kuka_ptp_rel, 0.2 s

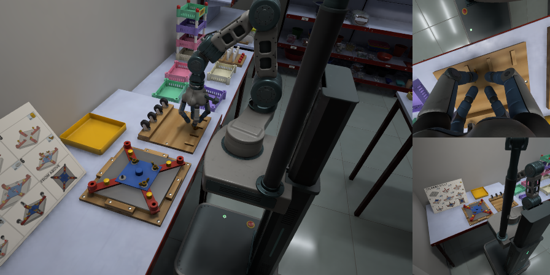R joints 101 -105 6 136 -1 37 -22, 294 -141 63, 0 1 -100, 90 44 1, 27, tips 0 -23 157, 23 0 158, 0 23 158, -23 0 157. Torso joints 594. Base. Camera 23 777 754, 17 -75 -63, -95 -29 9

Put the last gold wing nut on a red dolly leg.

PTP_REL {A1 0.56, A2 2.06, A3 0.26, A4 0.17, A5 -0.03, A6 -0.39, A7 -3.14}
